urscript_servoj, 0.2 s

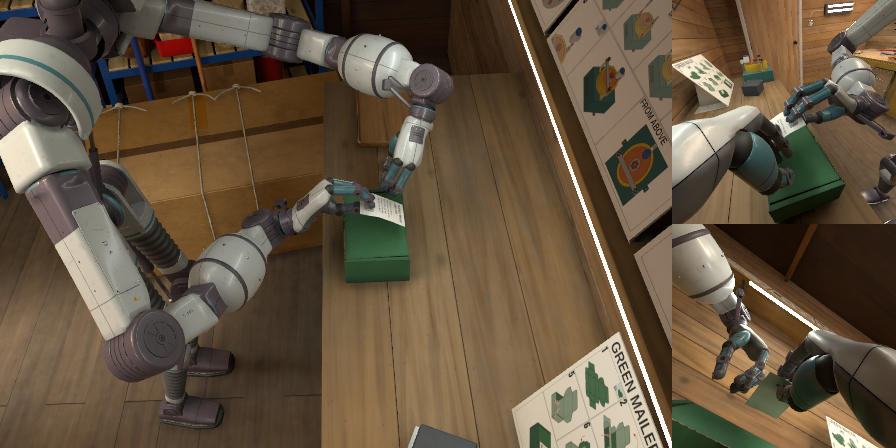R joints 44 42 -83 113 104 75 -71, 621 -65 162, 96 8 -27, 26 3 96, 0, tips 22 51 152, 33 68 154, 9 69 153. L joints 66 27 -58 72 102 -84 -41, 666 31 144, -41 -6 -91, -9 100 -3, 17, tips 22 -39 153, 34 -77 155, 9 -77 154. Torso joints 561. Base. Camera 693 -1173 1278, -9 68 -73, 100 7 -5
servoj([0.7674, 0.7400, -1.4491, 1.9646, 1.8228, 1.3039, -1.2313]) # right
rq_move(255) # right
set_thumb([0.022, 0.051, 0.152]) # right
set_index([0.033, 0.068, 0.154]) # right
set_middle([0.009, 0.069, 0.153]) # right
servoj([1.1551, 0.4633, -1.0139, 1.2653, 1.7727, -1.4740, -0.7118]) # left
rq_move(219) # left
set_thumb([0.022, -0.039, 0.153]) # left
set_index([0.034, -0.077, 0.155]) # left
set_middle([0.009, -0.077, 0.154]) # left
set_torso([0.561])
set_base([0.000, 0.000, 0.0000])

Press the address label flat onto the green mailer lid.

servoj([0.7425, 0.7356, -1.4544, 1.9436, 1.8168, 1.3027, -1.2174]) # right
set_thumb([0.022, 0.054, 0.151]) # right
set_index([0.033, 0.066, 0.153]) # right
set_middle([0.009, 0.066, 0.151]) # right
servoj([1.1553, 0.4634, -1.0139, 1.2662, 1.7725, -1.4739, -0.7111]) # left
set_thumb([0.022, -0.040, 0.153]) # left
set_middle([0.009, -0.077, 0.155]) # left
